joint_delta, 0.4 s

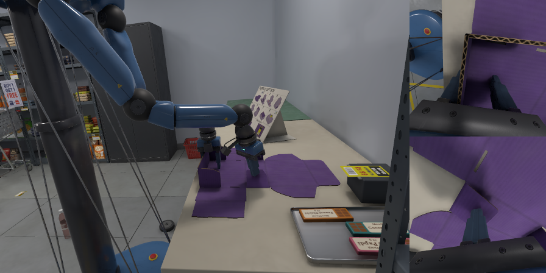R joints -11 23 60 6 -71 -25, 600 -97 843, 20 13 -97, -57 82 0, 0. L joints -24 7 79 -1 -85 -75, 444 56 814, 3 0 -100, 99 -16 3, 50. Torso joints 786. Base. Camera 460 -880 1222, -4 96 -28, 100 1 -9

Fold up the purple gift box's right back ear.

R503497588471394352558 L503513465504507494499 T499 B500500500
